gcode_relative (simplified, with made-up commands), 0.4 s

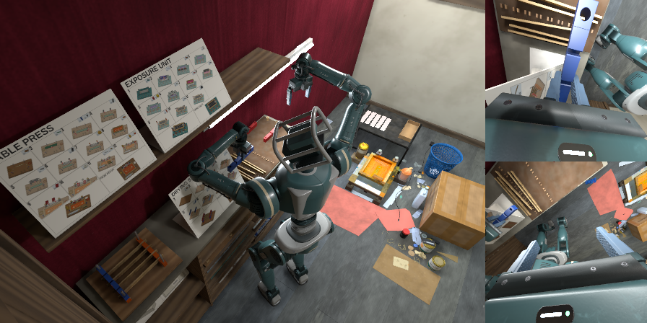R 372 -237 498, 0 0 -100, 0 -100 0, 110. L 406 92 220, 0 -1 -100, -94 -34 0, 19. Base. Camera -556 677 1430, 57 -35 -74, -54 -84 -1

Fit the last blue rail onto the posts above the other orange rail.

T2 G91 G1 X0.0 Y0.0 Z0.0 A0.0 B0.0 C0.0 S0.1
M100 (base) -15.3 38.7 0.0
